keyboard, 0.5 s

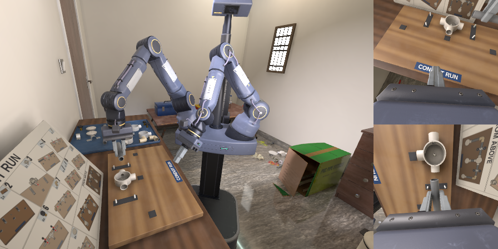R -267 381 620, 0 100 0, -90 0 -43, 19. L -26 400 611, -52 77 -37, -58 0 81, 0. Base. Camera 478, 1 36 93, 100 -4 0

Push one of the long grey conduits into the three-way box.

R> f26 s2 e1 x19 L> a8 f38 s1
